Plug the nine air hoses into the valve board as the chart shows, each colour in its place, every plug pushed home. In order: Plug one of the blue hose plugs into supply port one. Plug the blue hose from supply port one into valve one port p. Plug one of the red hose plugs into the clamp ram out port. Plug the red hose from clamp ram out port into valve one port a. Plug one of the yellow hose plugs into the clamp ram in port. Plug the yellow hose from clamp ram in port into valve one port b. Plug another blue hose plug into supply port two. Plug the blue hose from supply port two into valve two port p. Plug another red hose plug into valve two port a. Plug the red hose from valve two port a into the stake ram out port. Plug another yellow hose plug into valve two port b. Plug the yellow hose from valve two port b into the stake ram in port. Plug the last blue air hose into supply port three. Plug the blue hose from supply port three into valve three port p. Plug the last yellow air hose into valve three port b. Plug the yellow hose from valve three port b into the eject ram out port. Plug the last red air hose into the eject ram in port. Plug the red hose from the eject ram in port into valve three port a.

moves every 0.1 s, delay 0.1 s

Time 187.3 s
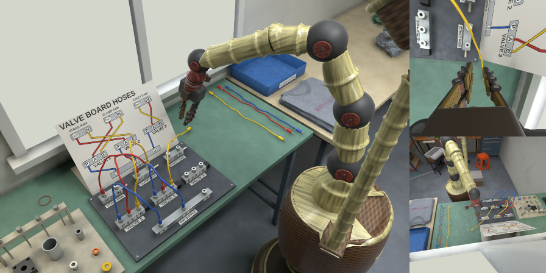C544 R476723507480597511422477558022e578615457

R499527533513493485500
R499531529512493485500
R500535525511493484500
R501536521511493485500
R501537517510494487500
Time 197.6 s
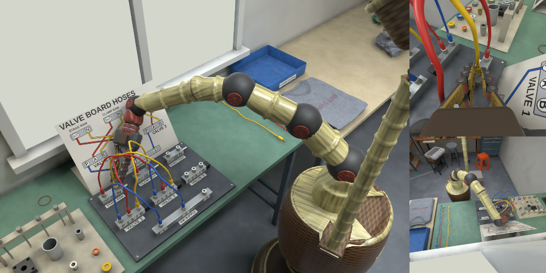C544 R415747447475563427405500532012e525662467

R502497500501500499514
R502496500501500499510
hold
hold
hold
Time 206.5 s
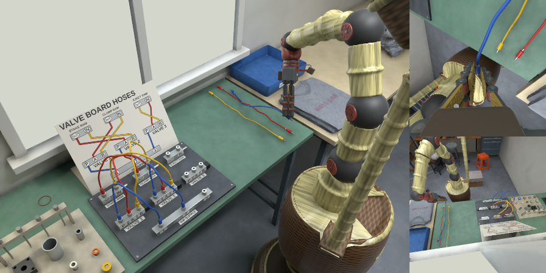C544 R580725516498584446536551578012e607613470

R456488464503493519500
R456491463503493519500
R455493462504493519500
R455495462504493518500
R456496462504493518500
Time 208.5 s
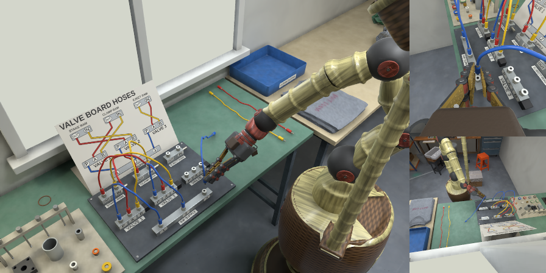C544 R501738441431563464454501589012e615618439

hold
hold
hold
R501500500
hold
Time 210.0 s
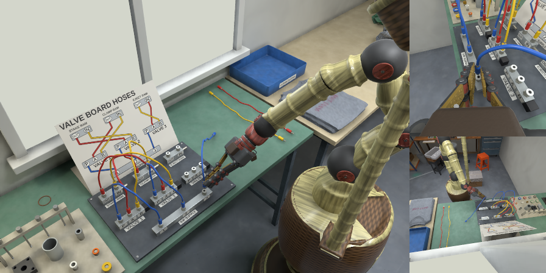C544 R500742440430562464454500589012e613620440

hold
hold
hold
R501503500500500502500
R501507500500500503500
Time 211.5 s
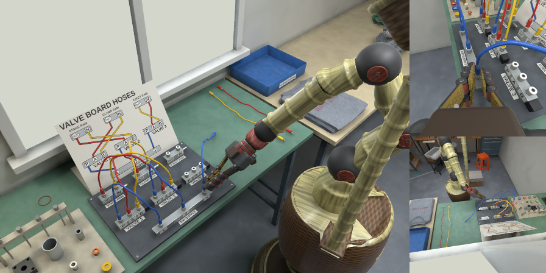C544 R500746440429560464454499589012e610622441

R502509499
R502513499
R503513499
R502512499500500499500
hold
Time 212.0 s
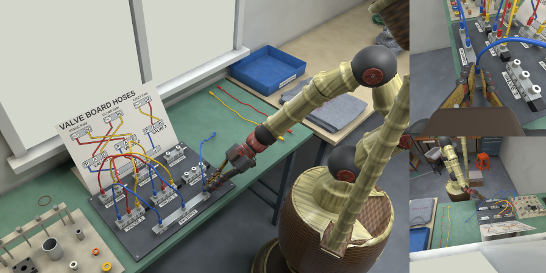C544 R500749440427558464454498589012e608625442

hold
hold
R501503499
R501498499500500497514
R501497499500500498510
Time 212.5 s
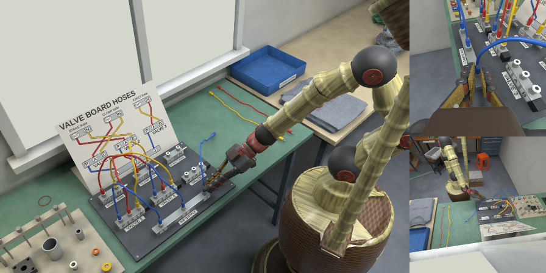C544 R500749440428559464454499589012e608625442

hold
hold
hold
hold
R503497502
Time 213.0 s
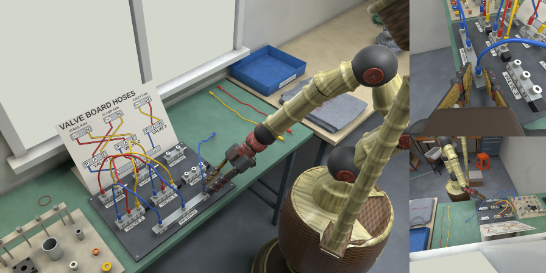C544 R500749440428560464454499589026e609624441

R512489507
R523479512501499499500
R530472515507498496500
R531471517513497493500
R529471520516495491500
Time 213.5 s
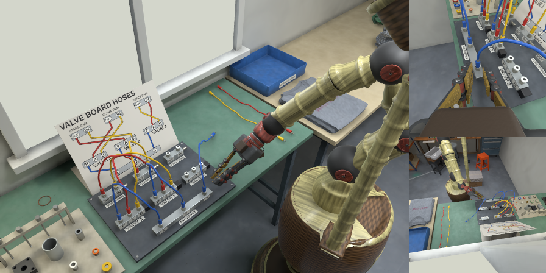C544 R510741445431564467453495588022e618620438

R525474524516495489500
R516481532516495488500
R507488539516494488500
R499494543516493488500
R493498543516493488500
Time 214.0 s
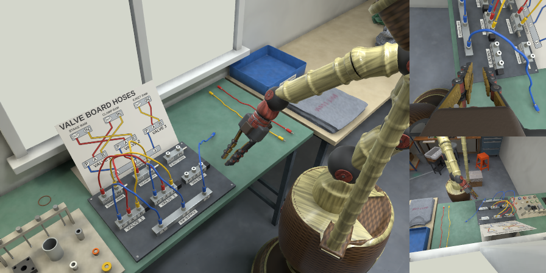C544 R518731460448583481442481579022e628611432

R490499542516494488500
R489499542516494488500
R490499542515493488500
R490500542514493487500
R489500543514493487500
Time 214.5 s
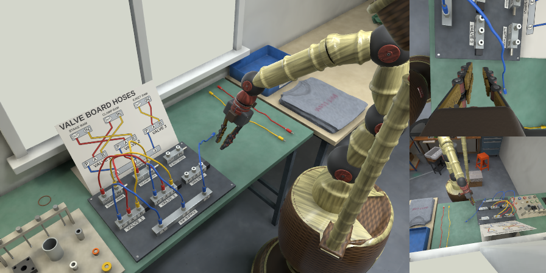C544 R513731482468595499428476565022e614608440

R489502542514493487500
R489503541514493487500
R489505541514493486500
R490510540513492485500
R491515538512492485500
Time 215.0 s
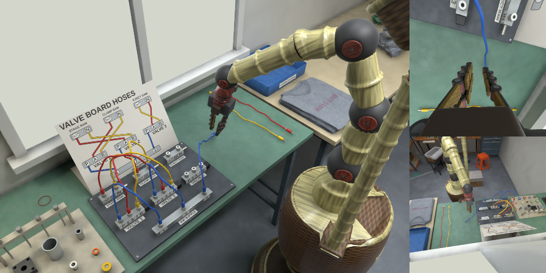C544 R507734503491598519415483549022e595610449

R493522533512493485500
R495528528512493486500
R498533521510494488500
R501531515508495490500
R503519508
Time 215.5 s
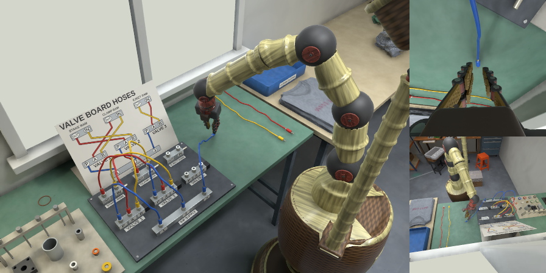C544 R503748517512593536407498536022e574618458

R502506503
hold
hold
hold
hold
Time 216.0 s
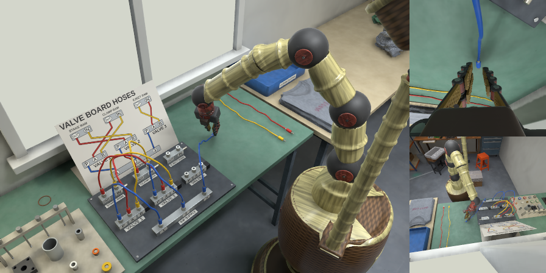C544 R504751519514591538406499535022e569621459

R501499501
hold
R502499501
hold
R501499501
hold
R501503502501500499500
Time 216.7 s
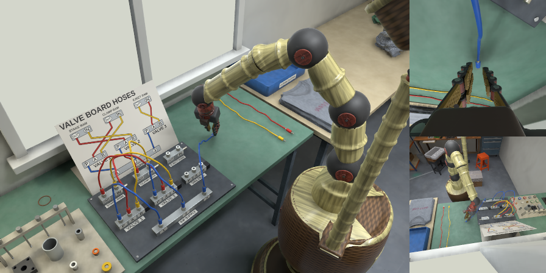C544 R504751519514591538406499535022e569621459

R502510504502502499500
R502517505
R503518507
R504513507
R504508505
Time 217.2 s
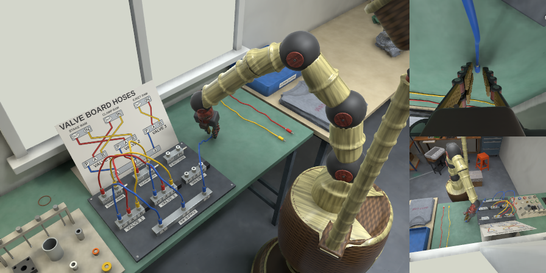C544 R504759522516590540407500537022e565624461

R503504502
hold
hold
R501498500500500500478
hold
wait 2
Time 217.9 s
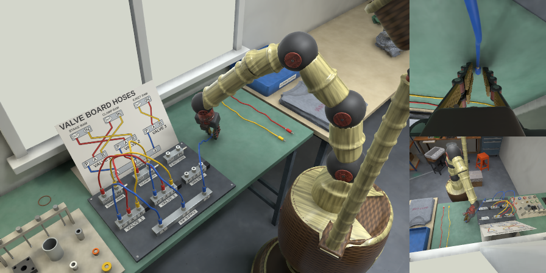C544 R505760522516590540407500537022e564626462

hold
hold
hold
hold
hold
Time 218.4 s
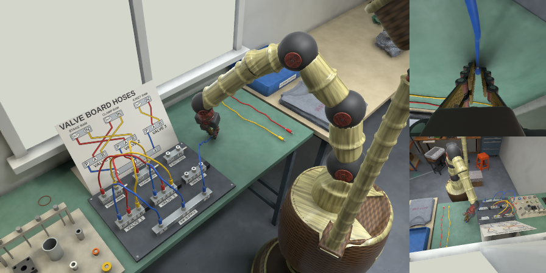C544 R505760522516590540407500537013e564626462

hold
hold
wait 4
R502498500
hold
hold
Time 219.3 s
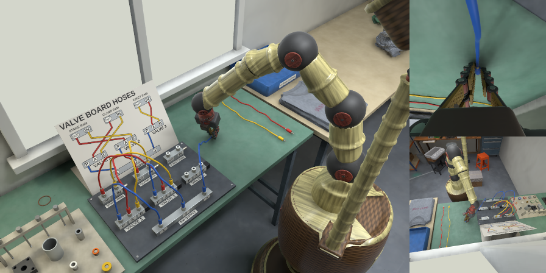C544 R505760522516590540407500537012e564625462

hold
R501483500499501503500
R502467500496503506500
R502456498493505511500
R502457495491507514500
R500457491489507515500
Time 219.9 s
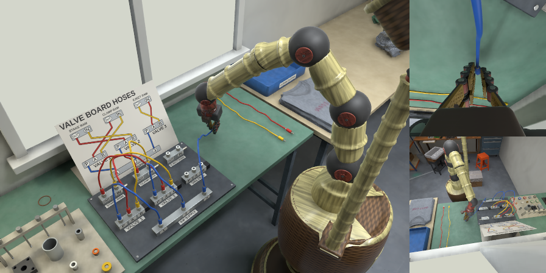C544 R505752522511592536408496539012e573620460

R498459487488507514500
R495463482488507514500
R494468477488508514500
R493474470487508514500
R492479465487507514500
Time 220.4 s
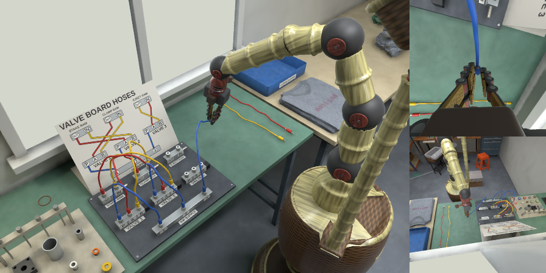C544 R503731514488598517418480554012e590612454

R492487462486507513500
R492493461486507513500
R494497460485507513500
R495499459485507513500
R497501458484507512500
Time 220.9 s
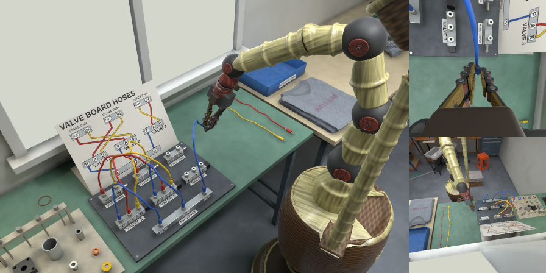C544 R499725495466594498432477570012e601609448

R498503457484506512500e510499495
R497504458484506512500e507500496
R496506459484506511500e503502498
R490509462483506511500
R483512465483505511500
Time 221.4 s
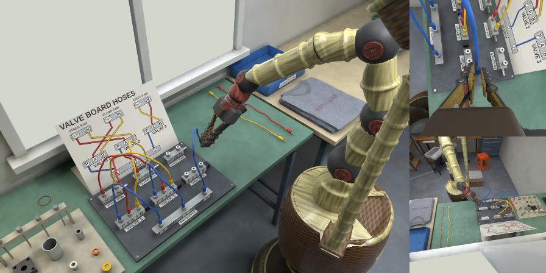C544 R496727473446582480446485582012e607609444

R476516473483504511500
R473519481484504510500
R478522489488503507500
R486522494494502504500
R494514497
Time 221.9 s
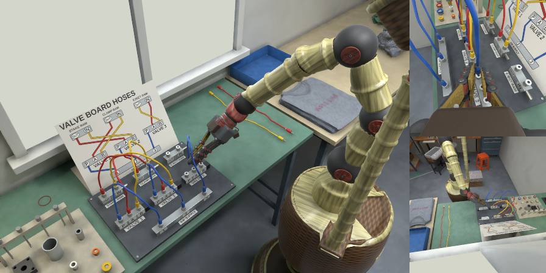C544 R485736461433565465454500589012e595615450

hold
hold
hold
hold
hold
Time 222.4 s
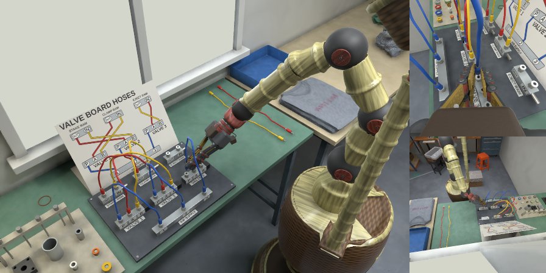C544 R483740460431563464454500589012e591617452

hold
R501504500500500499500
R500508500500500498500
R499508500
R500504500
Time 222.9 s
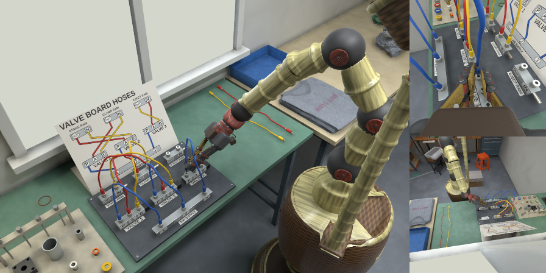C544 R483742460432564464454501589012e590618453

R502503500
R502503500
hold
R501500500
hold
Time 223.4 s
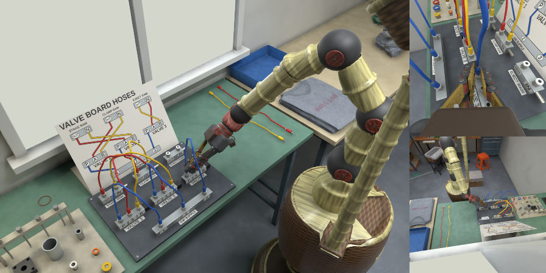C544 R483745460432564464454501589012e588619453

hold
R501505500
R502510500
R502513500
R502513499
R502512499
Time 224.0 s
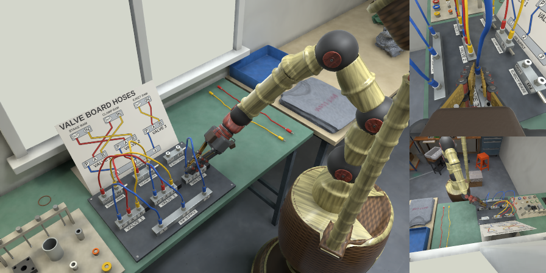C544 R483747460432563464454501589012e586621454

hold
hold
hold
R502503500
R501498500501500497515
R501497500501500498510
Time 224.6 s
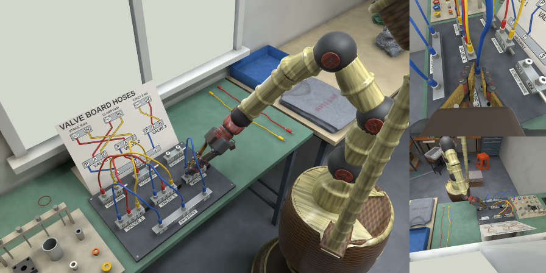C544 R482748460431563464454501589012e586621455

R501497500
hold
hold
hold
R503496501
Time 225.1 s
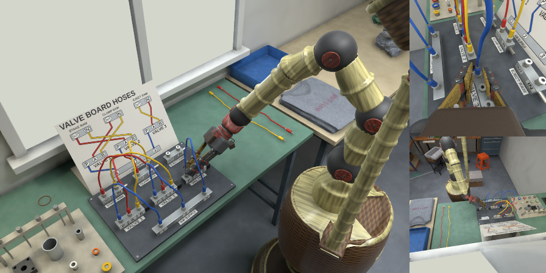C544 R482748460432565464454501589022e586621454

R512488506
R523478512499501499500
R531470516496502494500
R534469518492504488500
R534471521490505484500
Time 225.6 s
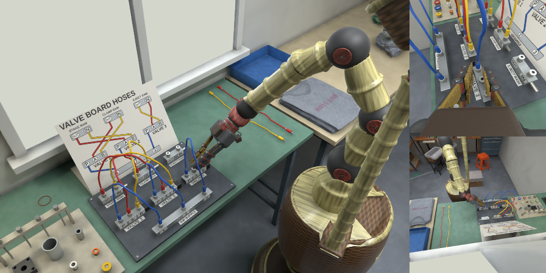C544 R490740464434566464456504589022e595616452

R535476523490506483500
R537483526491506482500
R539490528491506482500
R539496529491507482500
R538500530491507482500
